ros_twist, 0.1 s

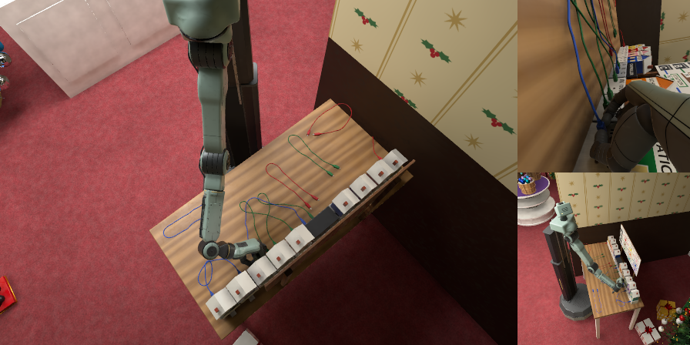R 637 123 34, 50 46 -73, -62 78 8, 3, tips 26 39 129, 26 69 131, 8 55 76, -14 52 68. Base. Camera 823 171 1485, -38 -3 -92, 1 100 -4

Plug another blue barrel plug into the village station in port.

twist: {linear: {x: -0.020, y: -0.018, z: 0.033}, angular: {x: 0.00, y: 0.00, z: 0.00}}
gripper: {position: 0.004}
thumb: {thumb_x: 0.000, thumb_y: 0.000, thumb_z: 0.000}
index: {index_x: -0.001, index_y: 0.010, index_z: -0.006}
middle: {middle_x: 0.000, middle_y: 0.000, middle_z: 0.000}
ring: {ring_x: 0.000, ring_y: 0.000, ring_z: 0.000}
cmd_vel: {linear: {x: 0.000, y: 0.000}, angular: {z: 0.00}}
